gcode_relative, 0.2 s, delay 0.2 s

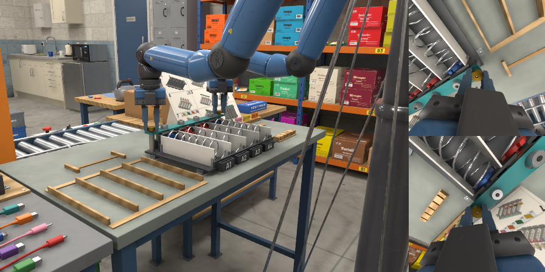R 525 -246 952, 1 0 -100, 68 73 0, 24. L 570 111 952, 0 0 -100, 77 64 0, 24. Base. Camera -141 920 1219, 51 -82 -27, -85 -53 1

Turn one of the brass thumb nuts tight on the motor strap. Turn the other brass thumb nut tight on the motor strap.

T1 G91 G1 X-0.2 Y0.4 Z-0.1 A0.1 B0.0 C-24.0 S0.0
T2 G91 G1 X0.0 Y0.0 Z0.0 A-0.1 B0.0 C-24.0 S0.0
